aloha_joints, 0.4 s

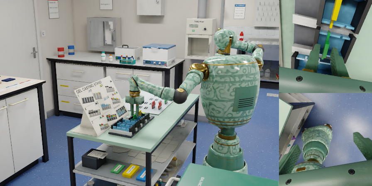R joints 119 51 -89 115 -113 124 -156, 409 -215 237, 0 0 -100, 0 -100 0, 110. L joints 121 137 -94 96 121 -131 -41, 66 687 77, -1 1 -100, -73 -68 0, 23. Torso joints 328. Base. Camera -1635 1361 741, 89 -37 -28, -38 -92 0
[2.113, 2.387, -1.636, 1.681, 2.119, -2.295, -0.720, 0.21, 2.069, 0.882, -1.557, 2.014, -1.977, 2.158, -2.730, 1.00, 0.328, 0.000, 0.000, 0.000]

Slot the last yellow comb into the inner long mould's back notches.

[1.966, 2.367, -1.581, 1.888, 2.249, -2.260, -0.503, 0.21, 2.070, 0.882, -1.557, 2.014, -1.977, 2.160, -2.731, 1.00, 0.328, 0.000, 0.000, 0.000]
